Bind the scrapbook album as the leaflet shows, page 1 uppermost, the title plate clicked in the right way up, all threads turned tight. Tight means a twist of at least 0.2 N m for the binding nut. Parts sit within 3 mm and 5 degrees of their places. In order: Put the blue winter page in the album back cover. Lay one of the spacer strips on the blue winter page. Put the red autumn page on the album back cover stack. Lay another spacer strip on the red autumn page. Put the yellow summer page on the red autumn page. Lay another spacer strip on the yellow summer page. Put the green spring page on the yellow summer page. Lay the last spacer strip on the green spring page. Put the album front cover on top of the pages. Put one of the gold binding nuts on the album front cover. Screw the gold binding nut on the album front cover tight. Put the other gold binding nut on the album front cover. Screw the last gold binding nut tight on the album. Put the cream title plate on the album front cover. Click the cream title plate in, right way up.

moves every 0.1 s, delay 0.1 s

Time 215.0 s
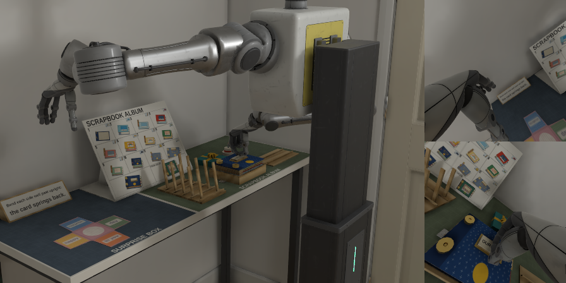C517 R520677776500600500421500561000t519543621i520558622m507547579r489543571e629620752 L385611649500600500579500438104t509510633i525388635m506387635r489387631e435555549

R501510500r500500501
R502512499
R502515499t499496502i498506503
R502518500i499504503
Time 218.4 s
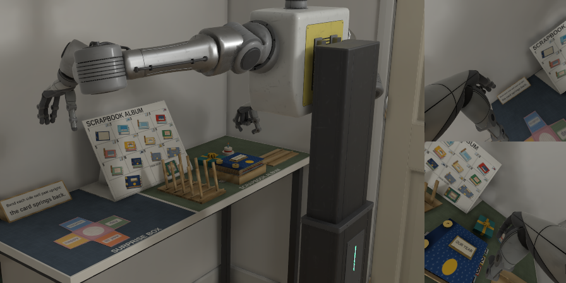C517 R528656787500600500421500561028t515520622i517581623m506547580r489543571e637604763 L385611649500600500579500438104t509510633i525388635m506387635r489387631e435555549

hold
hold
hold
hold
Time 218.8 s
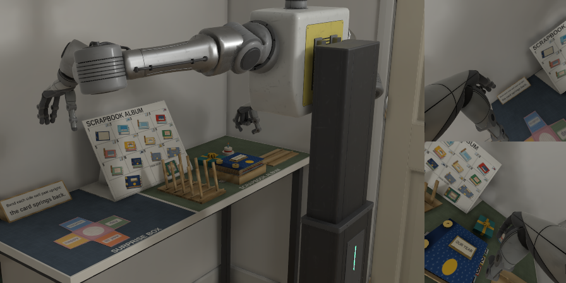C517 R528656787500600500421500561028t515520622i517581623m506547580r489543571e637604763 L385611649500600500579500438104t509510633i525388635m506387635r489387631e435555549

done
